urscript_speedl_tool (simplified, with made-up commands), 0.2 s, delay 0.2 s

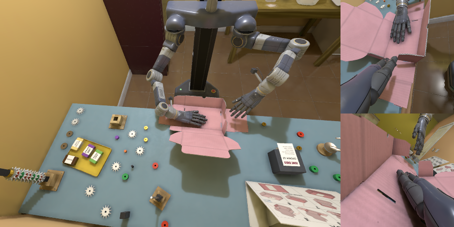R 87 928 459, 36 93 -5, 92 -36 -11, 30, tips 56 104 75, 27 144 97, 5 153 102, -18 145 97, -40 125 83. L 398 793 497, 15 96 22, 81 -24 53, 30, tips 55 -104 74, 27 -144 97, 4 -154 102, -18 -145 97, -40 -122 85. Base. Camera 1641, -5 87 49, 100 6 0

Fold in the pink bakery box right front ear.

right: speedl(in_tool([0.002, -0.058, -0.143, 0.06, -0.08, 0.13]), a=5)
right: rq_move(195)
right: set_thumb([0.000, 0.000, 0.000])
right: set_index([0.004, 0.005, -0.005])
right: set_middle([0.000, 0.000, 0.000])
right: set_ring([0.000, 0.000, 0.000])
right: set_little([0.000, 0.000, 0.000])
left: speedl(in_tool([-0.042, -0.130, -0.048, 0.68, 0.08, 0.79]), a=5)
left: rq_move(175)
left: set_thumb([0.000, 0.000, 0.000])
left: set_index([0.000, 0.000, 0.000])
left: set_middle([0.000, 0.000, 0.000])
left: set_ring([0.000, 0.000, 0.000])
left: set_little([0.000, 0.000, 0.000])
set_base([0.000, 0.000, 0.00])
